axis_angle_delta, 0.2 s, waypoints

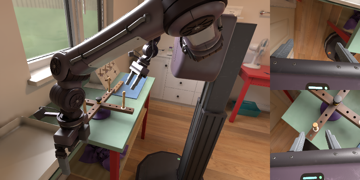R 337 33 213, 40 30 -87, 60 -80 0, 53. L 424 464 155, 0 0 -100, 0 -100 0, 110. Base. Camera 212 782 568, 11 -89 -45, -98 -16 7

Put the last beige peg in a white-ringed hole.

right position: -0.9 -0.6 3.6; rotation: -0.20 -0.18 -0.96 0.4; gripper: 6.0
left position: 0.0 0.0 0.0; rotation: 0.69 -0.71 -0.16 0.1
base: 0.0 0.0 0.0
